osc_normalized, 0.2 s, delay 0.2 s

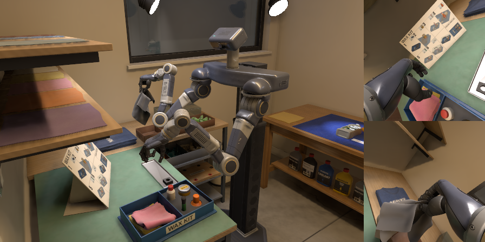R 342 -480 1195, 26 -36 -89, 55 -71 45, 0, tips 15 36 125, 25 50 126, 3 48 125, -10 43 56, -22 42 51. L 544 68 1022, 8 -5 -100, -83 55 -10, 44, tips 15 -17 124, 23 -76 125, 6 -76 125, -10 -40 66, -21 -39 60. Base. Camera 955 988 1576, -49 -80 -35, -85 53 -3

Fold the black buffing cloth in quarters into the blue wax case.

[0.150, 0.144, 0.033, 0.033, 0.013, 0.083, 1.00, 0.000, 0.000, 0.000, 0.000, 0.000, 0.000, 0.000, 0.000, 0.000, 0.000, 0.000, 0.000, 0.000, 0.000, 0.000, 0.000, 0.000, 0.000, 0.000, 0.000, 0.000, 0.09, 0.000, 0.000, 0.000, 0.000, 0.000, 0.000, 0.000, 0.000, 0.000, 0.000, 0.000, 0.000, 0.000, 0.000, 0.000, 0.000, 0.000, 0.000]
